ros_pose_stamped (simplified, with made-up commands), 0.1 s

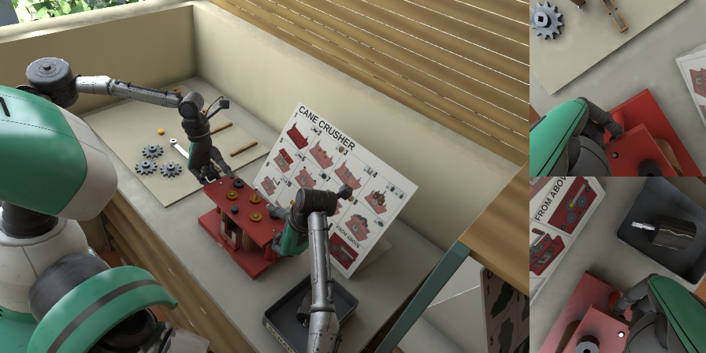R 504 -184 132, 18 79 -59, -14 -57 -81, 49, tips 7 -15 121, 21 61 126, 6 37 68, -13 62 122, -19 33 62. L 522 30 132, -1 -83 -55, 1 -56 83, 49, tips 7 16 121, 21 -61 126, 5 -37 69, -12 -61 123, -19 -33 62. Base. Camera 9 -489 846, 59 44 -68, 66 -74 9
right_pose: {position: {x: 0.5039, y: -0.1840, z: 0.1324}, orientation: {x: -0.885, y: 0.103, z: -0.049, w: 0.451}}
right_gripper: {position: 0.0487}
right_thumb: {thumb_x: 0.0073, thumb_y: -0.0149, thumb_z: 0.1211}
right_index: {index_x: 0.0206, index_y: 0.0606, index_z: 0.1256}
right_middle: {middle_x: 0.0055, middle_y: 0.0369, middle_z: 0.0683}
right_ring: {ring_x: -0.0126, ring_y: 0.0615, ring_z: 0.1224}
right_little: {little_x: -0.0187, little_y: 0.0334, little_z: 0.0620}
left_pose: {position: {x: 0.5225, y: 0.0303, z: 0.1323}, orientation: {x: 0.882, y: 0.001, z: -0.006, w: 0.472}}
left_gripper: {position: 0.0495}
left_thumb: {thumb_x: 0.0074, thumb_y: 0.0155, thumb_z: 0.1209}
left_index: {index_x: 0.0214, index_y: -0.0606, index_z: 0.1259}
left_middle: {middle_x: 0.0054, middle_y: -0.0374, middle_z: 0.0688}
left_ring: {ring_x: -0.0123, ring_y: -0.0613, ring_z: 0.1227}
left_little: {little_x: -0.0186, little_y: -0.0335, little_z: 0.0622}
base: {forward: 0.0000, left: 0.0000, turn_left: 0.000}

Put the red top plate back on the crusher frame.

right_pose: {position: {x: 0.5031, y: -0.1853, z: 0.1327}, orientation: {x: -0.885, y: 0.103, z: -0.049, w: 0.451}}
right_gripper: {position: 0.0470}
right_thumb: {thumb_x: 0.0067, thumb_y: -0.0154, thumb_z: 0.1208}
right_index: {index_x: 0.0209, index_y: 0.0580, index_z: 0.1255}
right_middle: {middle_x: 0.0055, middle_y: 0.0369, middle_z: 0.0682}
right_ring: {ring_x: -0.0124, ring_y: 0.0593, ring_z: 0.1215}
right_little: {little_x: -0.0187, little_y: 0.0334, little_z: 0.0619}
left_pose: {position: {x: 0.5213, y: 0.0298, z: 0.1327}, orientation: {x: 0.882, y: 0.001, z: -0.006, w: 0.471}}
left_gripper: {position: 0.0482}
left_thumb: {thumb_x: 0.0070, thumb_y: 0.0155, thumb_z: 0.1208}
left_index: {index_x: 0.0203, index_y: -0.0571, index_z: 0.1250}
left_middle: {middle_x: 0.0054, middle_y: -0.0372, middle_z: 0.0689}
left_ring: {ring_x: -0.0126, ring_y: -0.0587, ring_z: 0.1211}
left_little: {little_x: -0.0184, little_y: -0.0331, little_z: 0.0627}
